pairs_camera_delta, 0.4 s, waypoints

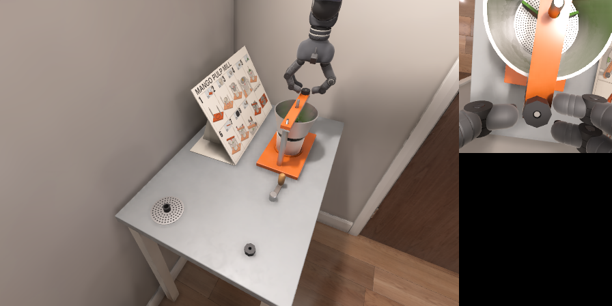R 269 -216 844, 1 73 68, -92 -26 28, 32, tips 0 -28 158, 15 26 160, -15 27 160. Base. Camera 618, -1 -74 -68

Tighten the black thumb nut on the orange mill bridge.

position x=+0 y=-2 z=+2 rotation rx=-0.6 ry=-33.9 rz=-31.0 grip=-1 thumb thumb_x=+0 thumb_y=-1 thumb_z=+0 index index_x=+0 index_y=+0 index_z=+0 middle middle_x=+0 middle_y=+0 middle_z=+0 | base forward=+0 left=+0 turn_left=+0.0
